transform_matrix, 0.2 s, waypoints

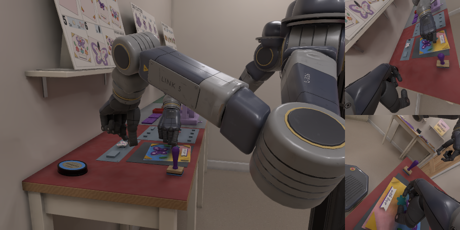R 408 -58 839, 0 0 -100, -11 99 0, 15, tips 17 26 107, 18 66 108, 7 45 63, -10 42 56, -22 41 51. L 467 234 948, 0 0 -100, -65 76 0, 12, tips 18 -28 107, 17 -67 108, 6 -43 74, -10 -40 66, -22 -39 59. Base. Camera 255 761 1144, 19 -96 -22, -98 -20 1
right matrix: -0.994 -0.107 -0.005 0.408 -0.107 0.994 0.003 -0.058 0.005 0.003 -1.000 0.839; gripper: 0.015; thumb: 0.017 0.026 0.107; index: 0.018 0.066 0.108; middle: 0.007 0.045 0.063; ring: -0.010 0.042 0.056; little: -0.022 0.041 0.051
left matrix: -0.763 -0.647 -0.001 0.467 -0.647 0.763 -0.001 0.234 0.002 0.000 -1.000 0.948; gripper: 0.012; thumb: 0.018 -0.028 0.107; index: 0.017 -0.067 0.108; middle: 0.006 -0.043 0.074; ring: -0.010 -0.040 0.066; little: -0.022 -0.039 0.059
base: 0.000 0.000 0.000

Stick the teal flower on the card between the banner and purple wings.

right matrix: -0.991 -0.133 -0.006 0.409 -0.133 0.991 0.002 -0.060 0.006 0.003 -1.000 0.830; gripper: 0.000; thumb: 0.017 0.027 0.105; index: 0.018 0.061 0.106; ring: -0.011 0.042 0.056; little: -0.021 0.041 0.052
left matrix: -0.763 -0.647 -0.001 0.467 -0.647 0.763 -0.002 0.234 0.002 -0.001 -1.000 0.948
